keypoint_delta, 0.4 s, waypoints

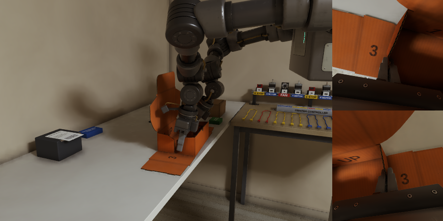R 97 350 1134, -51 84 18, 34 0 94, 3. L 51 360 914, -18 98 7, 34 0 94, 3. Base. Camera 1191, 0 23 97, 100 0 0

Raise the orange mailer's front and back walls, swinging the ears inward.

R507516498483488508480488499 L502511501496500495500500504 B500500500
